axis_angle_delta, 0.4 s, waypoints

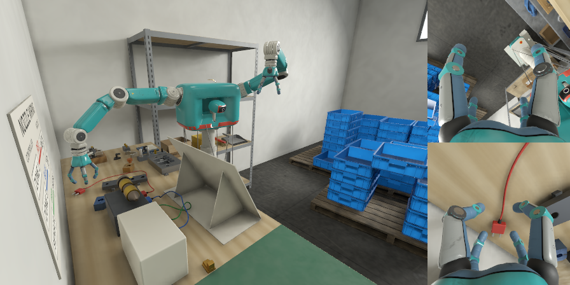R 238 -794 51, 0 0 -100, 99 15 0, 66, tips 0 -39 123, 40 0 123, 0 40 124, -40 0 124. L 466 130 433, 0 0 -100, 0 -100 0, 126, tips 0 73 123, 73 0 123, 0 -73 123, -73 0 123. Base. Camera 1312 -681 510, -83 46 -30, 49 87 -1

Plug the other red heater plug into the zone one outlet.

right position: 1.2 0.0 -3.8; rotation: 0.23 0.24 -0.94 10.7; gripper: 6.0; thumb: 0.0 0.4 0.0; index: -0.4 0.0 0.0; middle: 0.0 -0.5 0.0; ring: 0.5 0.0 0.0
left position: 0.0 0.0 0.0; rotation: 0.41 0.91 -0.08 0.3
base: 0.0 0.0 0.0
